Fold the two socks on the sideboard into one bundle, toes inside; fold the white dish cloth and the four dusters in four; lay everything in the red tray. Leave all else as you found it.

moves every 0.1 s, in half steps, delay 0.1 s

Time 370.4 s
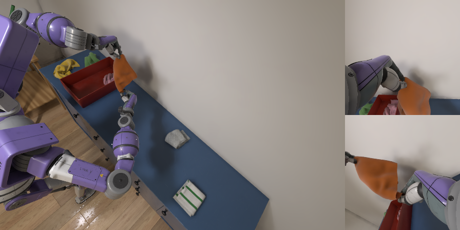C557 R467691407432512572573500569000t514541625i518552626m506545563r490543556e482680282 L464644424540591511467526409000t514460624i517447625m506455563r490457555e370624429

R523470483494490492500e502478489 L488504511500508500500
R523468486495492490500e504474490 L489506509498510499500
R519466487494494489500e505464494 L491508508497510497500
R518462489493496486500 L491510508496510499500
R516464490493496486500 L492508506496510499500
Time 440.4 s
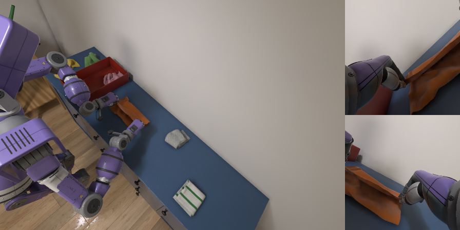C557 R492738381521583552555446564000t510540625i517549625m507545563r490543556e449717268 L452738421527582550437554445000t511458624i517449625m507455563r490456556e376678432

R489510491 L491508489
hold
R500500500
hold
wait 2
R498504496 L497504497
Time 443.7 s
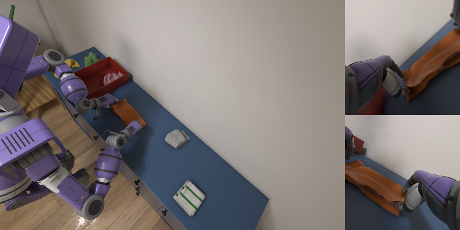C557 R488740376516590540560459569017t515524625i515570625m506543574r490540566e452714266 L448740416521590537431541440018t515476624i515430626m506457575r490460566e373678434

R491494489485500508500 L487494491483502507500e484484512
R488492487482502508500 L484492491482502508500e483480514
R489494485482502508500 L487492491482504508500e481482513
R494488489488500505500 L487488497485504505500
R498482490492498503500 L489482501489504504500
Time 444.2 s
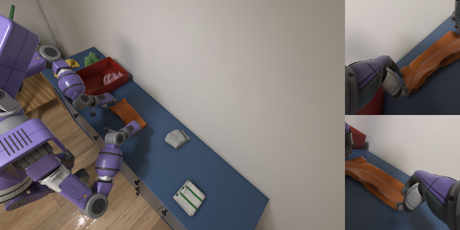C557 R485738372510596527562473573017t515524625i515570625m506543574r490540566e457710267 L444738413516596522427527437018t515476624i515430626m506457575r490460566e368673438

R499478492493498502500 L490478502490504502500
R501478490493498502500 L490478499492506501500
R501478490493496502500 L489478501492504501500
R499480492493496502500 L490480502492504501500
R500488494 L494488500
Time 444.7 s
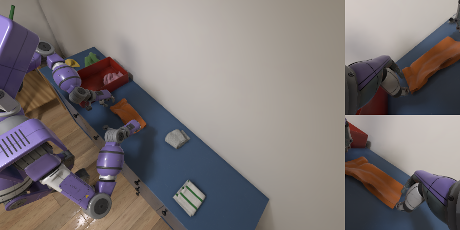C557 R485733370508597521561479576017t515524625i515570625m506543574r490540566e462705266 L441732413516598514425521438018t515476624i515430626m506457575r490460566e361669441

hold
R500500500
hold
R499498502500498500500t500497500i500503500 L500498503
R495494512497488500500 L495486509500506500500
R490490523496476499500 L491472516501512498500e468470512
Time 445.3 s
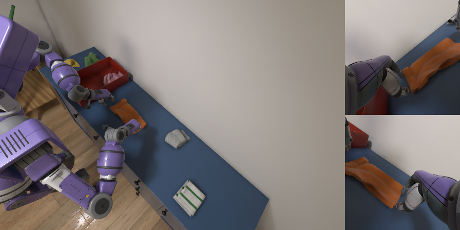C557 R485732370508598520560479577018t515523625i515570625m506543574r490540566e462705266 L441732413516598513424521438018t515476624i515430626m506457575r490460566e360669441

R485486529496470499500 L489464522501516498500e460464513
R484484531496468499500 L487466521501516498500e455468512
R485486529496468499500 L487466521500514497500
R485486529497470497500 L490466521500514497500
R484486528497470497500 L490468521500514500500
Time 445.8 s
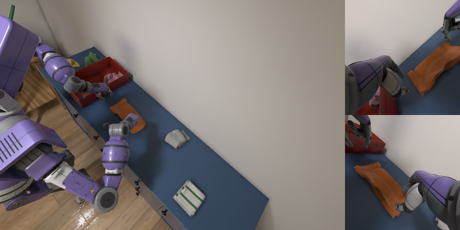C557 R481729377504598517535483592022t515521625i515572625m506543574r490540566e469701274 L438722419520597512417523450018t515476624i515430626m506457575r490460566e348660444

R485484529496468499500 L487464521501516498500
R485486529496470499500 L487466521501516498500
R484488531494470498500 L489466522501516498500
R479498537496468499500 L486472525500514497500
R472506547496466499500 L482476530500516497500e447480497
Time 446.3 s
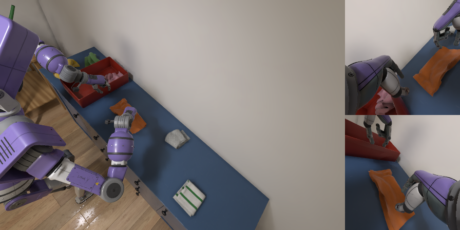C557 R477725385502599514510486598022t515521625i515572625m506543574r490540566e473700282 L435714424522597510411524461018t515476624i515430626m506457575r490460566e338655445

R470510550496468499500 L481478531500518497500e453478493
R470510550497468500500 L481478531500518497500
R470512550497466500500 L479478530500518497500
R470512550497466497500 L479476530500518497500
R468512549496466499500 L481478531500518497500
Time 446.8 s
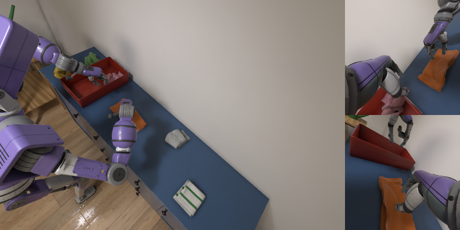C557 R469728398498599510478490597022t515521625i515572625m506543574r490540566e474703299 L431708432526596506407527476018t515476624i515430626m506457575r490460566e324650443

R470510550496468499500 L481478531500516497500
R470510550497468500500 L481478531500516497500
R470512550497466500500 L480478533501518498500e471492491
R470512550497466497500 L481476531503518497500e472502492
R471512549497468497500 L481478528500518497500e478512494
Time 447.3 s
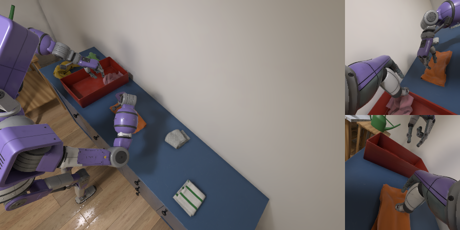C557 R460731411496600506449493586022t515521625i515572625m506543574r490540566e472702318 L425701440529596502405529492018t515476624i515430626m506457575r490460566e316645440

R477518533497478497500 L487486521500514497500
R488522516497488497500 L492498509500510500500
R494526510498490499500 L493500505500508500500
R491526511498490499500 L496500505500508500500
R491526511497492497500 L495500506500508500500
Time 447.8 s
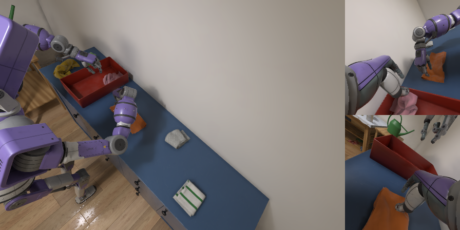C557 R455736419498600502433497574022t515521625i515572625m506543574r490540566e468701330 L422698445531595499405531503018t515476624i515430626m506457575r490460566e312648439

R492524512497492497500 L496500505500508500500
R496516505 L496500502
R499506502
L500500500
hold
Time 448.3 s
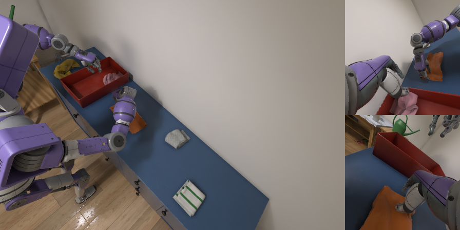C557 R454741421499600500429499570022t515521625i515572625m506543574r490540566e466702334 L421698446531595497405531508018t515476624i515430626m506457575r490460566e311650439

hold
hold
L500502500
hold
L500502500
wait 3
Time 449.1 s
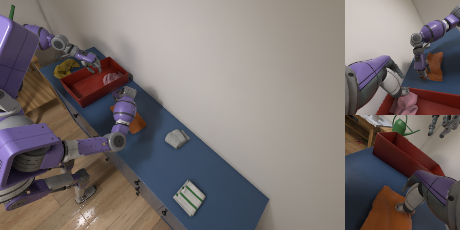C557 R454741421499600500429499570022t515521625i515572625m506543574r490540566e466702334 L421699446531595497405531508018t515476624i515430626m506457575r490460566e311650439

R499506502
R499512502
R497514500
R499512502
R499512502
R500510500
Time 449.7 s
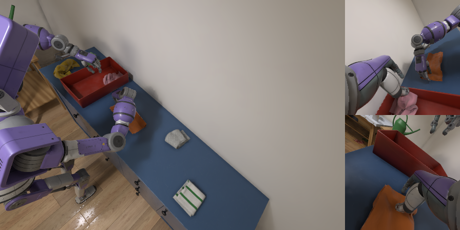C557 R453744421499600500429499570022t515521625i515572625m506543574r490540566e466702334 L421698446531595497405531508018t515476624i515430626m506457575r490460566e311650439

R500508500
R500508500
hold
hold
Rt500506500i500496500
hold
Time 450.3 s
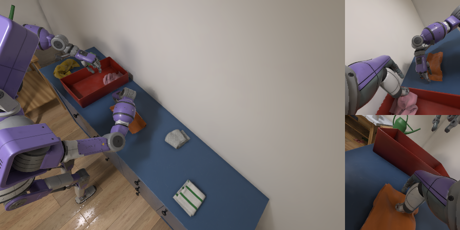C557 R453745421499600500429499570021t515521625i515572625m506543574r490540566e465703334 L421698446531595497405531508018t515476624i515430626m506457575r490460566e311650439

R497506500i500496500
Rt500506500i500496500
Rt500505500i499496500
Rt500506500i499495500
Rt500506500i500495500
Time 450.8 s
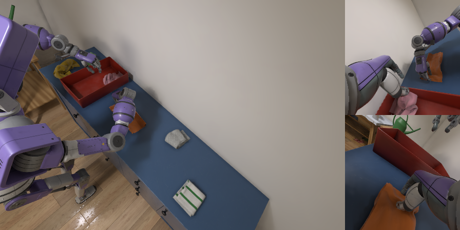C557 R453745421499600500429499570013t515527625i515567625m506543574r490540566e465703334 L421698446531595497405531508018t515476624i515430626m506457575r490460566e311650439

Rt500506500i500495500
Rt500506500i500494500
R500508500t500507499i500494500
Rt501507499i501494500
Rt500507500i501494500
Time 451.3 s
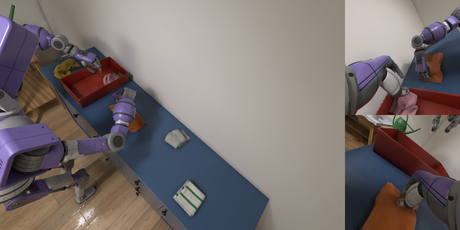C557 R453745421499600500429499570001t515534625i516559626m506543574r490540566e465703334 L421698446531595497405531508018t515476624i515430626m506457575r490460566e311650439

Rt500506500i501493500
Rt500506500i501492499
Rt500502499i501492498
R498508499500500500500t500504498i501494498
Rt500510497i501492497
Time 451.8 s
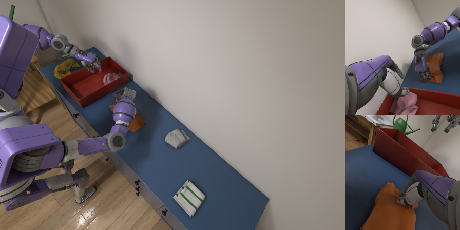C557 R453745422499600501429499570000t515536625i516553626m506543574r490540566e465703334 L421698446531595497405531508018t515476624i515430626m506457575r490460566e311650439

R500508500t501515496i502489496m501500497r500500497 L500500500
R500508500t501516496i502487496
Rm500500497r500500497
R499508502t502515495m500500497r500500497
Rm500500497
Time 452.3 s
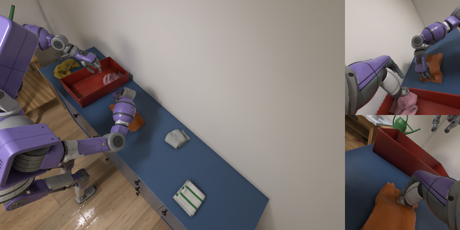C557 R453745422499600501429499570000t514537626i516553626m506543571r490541562e465703334 L421698446531595497405531508018t515476624i515430626m506457575r490460566e311650439

R497510500m500500497r500500497
R497508500m500500497r500501497
R496508502m500500497
Rm500500497r500501497
Rm500500497r500501498
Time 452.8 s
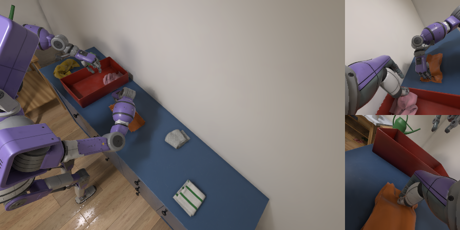C557 R453745422499600501429499570000t514536626i516553626m506543565r490542558e465703335 L421698446531595497405531508018t515476624i515430626m506457575r490460566e311650439

R499508502m500501498
R497508503r500501499
Rm500501499
R497508500m500501499
R497508500
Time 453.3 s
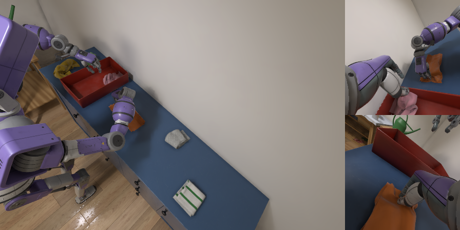C557 R452745422500600501429499570000t514536626i516552626m506545563r490543556e465703335 L421698446531595497405531508018t515476624i515430626m506457575r490460566e311650439

hold
R496508502
hold
hold
R500508500
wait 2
R500502500t502521493i503483493
R500494500502500501500t503523492i504481492
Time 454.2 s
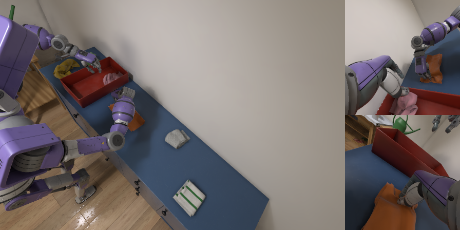C557 R452745423499600501429499570000t514536626i516552626m506545563r490543556e464703335 L421698446531595497405531508018t515476624i515430626m506457575r490460566e311650439

R501484498503500503500t503524492i503481492
R503478497503500503500
R503474497503500503500
R503474497503500505500
R507474495503500505500
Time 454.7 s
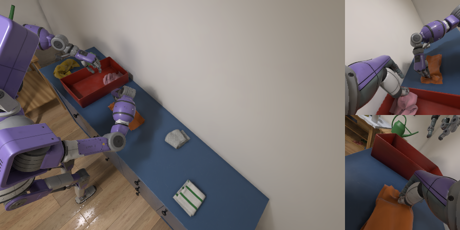C557 R452739422497600503429495570000t513538625i517552626m506545563r490543556e466702334 L421698446531595497405531508018t515476624i515430626m506457575r490460566e311650439

R511472491505500504500
R510472488505500504500
R510474488503500505500
R508486494502500504500
hold
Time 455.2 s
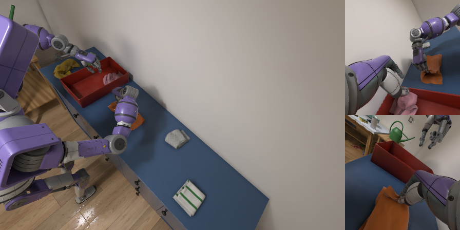C557 R455732420493600507429490570000t513538625i517552626m506545563r490543556e468701331 L421698446531595497405531508018t515476624i515430626m506457575r490460566e311650439

hold
hold
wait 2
R495506503498500499500
R492514506498500496500
R493518508497500495500
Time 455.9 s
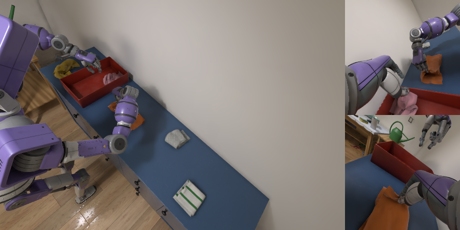C557 R454733420493600506429491570000t513538625i517552626m506545563r490543556e468701331 L421698446531595497405531508018t515476624i515430626m506457575r490460566e311650439

R493518508494500495500
R492518509495500496500
R491518508495500496500
R493520505495500496500
R496522505498500496500
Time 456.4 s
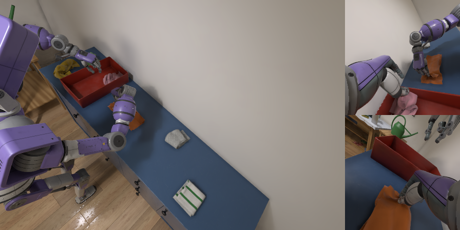C557 R452738422497600502429497570000t513538625i517552626m506545563r490543556e466701334 L421698446531595497405531508018t515476624i515430626m506457575r490460566e311650439

R496524505498500496500
R496524505497500497500
R497514503
hold
hold
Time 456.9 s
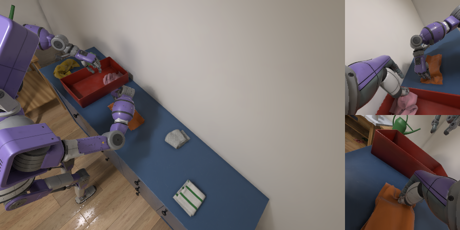C557 R451743423500600500429500570000t513538625i517552626m506545563r490543556e464702336 L421698446531595497405531508018t515476624i515430626m506457575r490460566e311650439

hold
Rt503521492i503482492
R499498502t503509496i501494497m500499503r500499503
Rt502488499i499515500m500498507r500497506
R499496502t501475499i498527500m500500508r500499507
Rt501472500i498528500m500500509r500499506
R499496502t500483500r500500505
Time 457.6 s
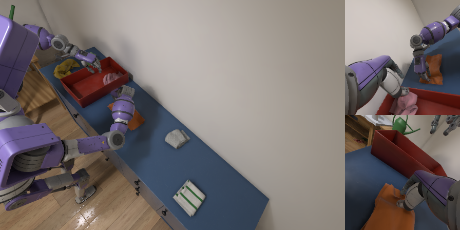C557 R451743423500600500429500570018t515523625i516570626m506544570r490541562e464702336 L421698446531595497405531508018t515476624i515430626m506457575r490460566e311650439

Ri500506500
R499496502i500501500
hold
R499498502
R499498502502500501500
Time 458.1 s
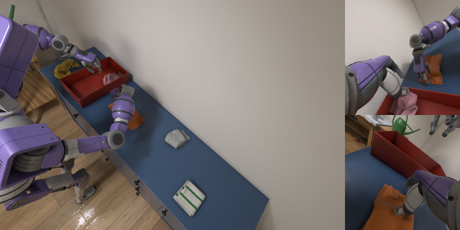C557 R451742424500600500429500570035t515512625i515581626m506544575r490541566e464702336 L421698446531595497405531508018t515476624i515430626m506457575r490460566e311650439

R500496500
R500496500
hold
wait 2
R503502500t500505500i500495500
R505502497
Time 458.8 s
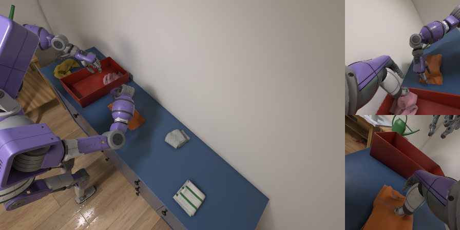C557 R451741424499600501429499570035t515512625i515581626m506544575r490541566e465702336 L421698446531595497405531508018t515476624i515430626m506457575r490460566e311650439

R507504495t500505500i500495500
R507504495502500501500
R508504497t501508499i501492499m500500498r500500498
R507504498t500501500i500497500m500500499r500499500
R504508498i500501500
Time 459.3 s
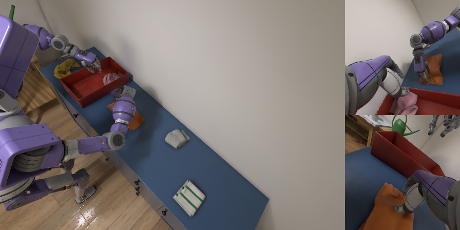C557 R452742423499600501429498570025t515519624i515574625m506544574r490541566e465702335 L421698446531595497405531508018t515476624i515430626m506457575r490460566e311650439

R501512498m500500501r500500501
R500512500
R499510502
R500508500
R500508500e504498498
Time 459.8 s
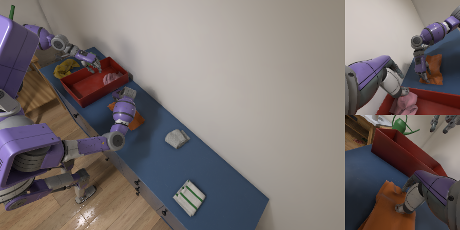C557 R453745423499600501429498570025t515519625i515575625m506544574r490540566e464703335 L421698446531595497405531508018t515476624i515430626m506457575r490460566e311650439

hold
hold
hold
Rt500506500i500495500
hold
Rt500506500i500495500
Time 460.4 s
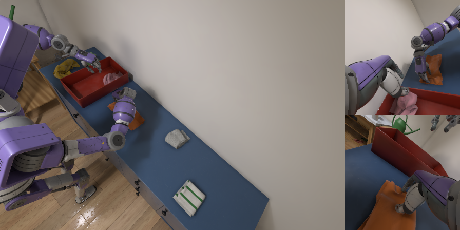C557 R453745423499600501429498570023t515520625i515573626m506544574r490540566e465702335 L421698446531595497405531508018t515476624i515430626m506457575r490460566e311650439

Rt500506500i500495500
Ri500495500
Rt500505500i500495500
Rt500506500i500494500
Rt500506500i500494500
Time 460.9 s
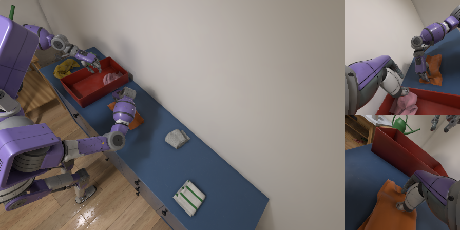C557 R453745423499600501429498570015t515525625i515566626m506544574r490540566e465702335 L421698446531595497405531508018t515476624i515430626m506457575r490460566e311650439

Rt500506500i500494500
Rt500506500i500494500
Rt500506500i501494500
Rt500507500i501493500
Rt500507499i501493499
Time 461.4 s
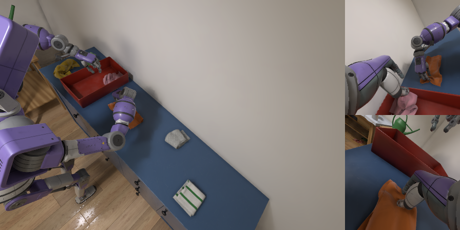C557 R453745423499600501429498570003t515532625i516558626m506544574r490540566e465702335 L421698446531595497405531508018t515476624i515430626m506457575r490460566e311650439

Rt500503499i501491498
Ri501492498
hold
Rt501502500i501495499
Rt501507498i501494498m500500499r500500499
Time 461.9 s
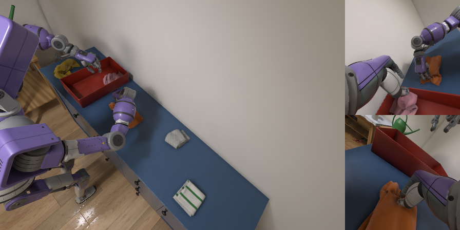C557 R453745423499600501429498570000t514534625i516552626m506544574r490540566e465703335 L421698446531595497405531508018t515476624i515430626m506457575r490460566e311650439

Rt501512497i502490497m500500497r500500497
Rt501513496i502488496
Rt501513496m500500497r500500497
Rm500500497r500500497
Rm500500497
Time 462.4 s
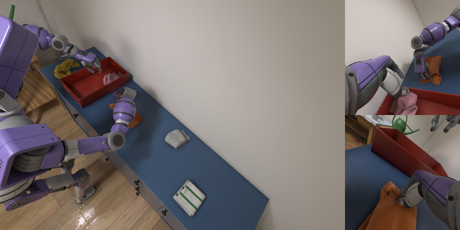C557 R453745423499600502429498570000t515535625i517551626m506544571r490540562e465703335 L421698446531595497405531508018t515476624i515430626m506457575r490460566e311650439

Rm500500497r500500497
Rm500500497r500501497
Rm500500497
Rm500500497r500501497
Rm500500497r500501498
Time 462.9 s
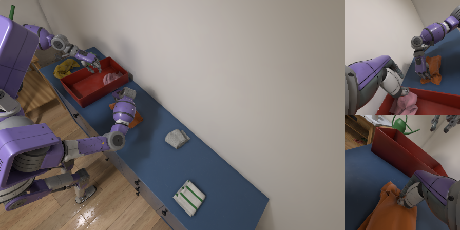C557 R453745423499600502429498570000t515535625i517551626m506544566r490541558e465703335 L421698446531595497405531508018t515476624i515430626m506457575r490460566e311650439

R500506500m500501498
Rm500501498r500501499
Rr500501499
hold
R498506499
hold
hold
hold
R500506500
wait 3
R500498500t502519494i503482493m500500501r500500501
R500492500t503527489i505474487
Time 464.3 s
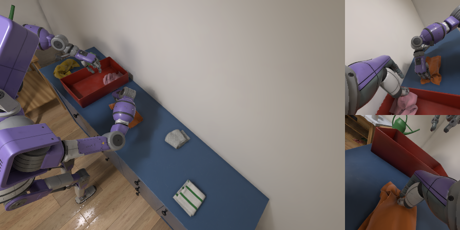C557 R453745423499600501429498570000t515535625i517551626m506545562r490543556e465703335 L421698446531595497405531508018t515476624i515430626m506457575r490460566e311650439

R501484498502500501500t503528489
R503478497503500503500i505474487
R503476497503500503500m500500499r500500499
R503476497503500503500
R504478495503500505500
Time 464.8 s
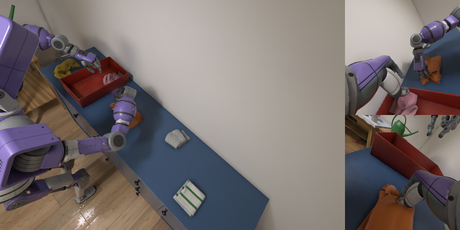C557 R453741423497600503429496570000t514536625i517552626m506545563r490543556e466702334 L421698446531595497405531508018t515476624i515430626m506457575r490460566e311650439

R507480492503500505500
R509482492505500504500
R507482492506500505500
R504490495
hold
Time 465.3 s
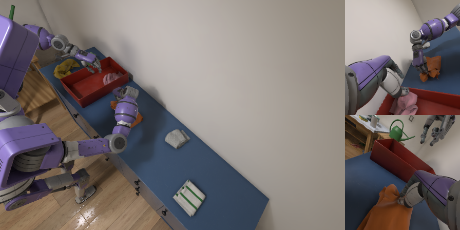C557 R454735421493600507429490570000t514537625i517552626m506545562r490543556e468701332 L421698446531595497405531508018t515476624i515430626m506457575r490460566e311650439

hold
hold
R501498498
R505492494502500501500
R511484491505500504500
R513480488505498507500
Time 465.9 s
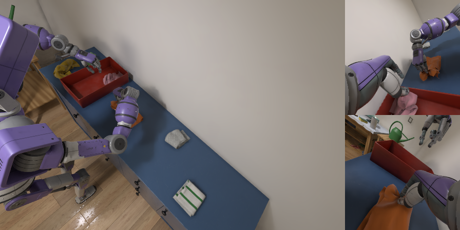C557 R455734421492599508430489570000t514537625i517552626m506545562r490543556e468701331 L421698446531595497405531508018t515476624i515430626m506457575r490460566e311650439

R515480486505500507500
R513480488506500505500
R513482488506500505500
R517486483505500507500
R521492479505500507500
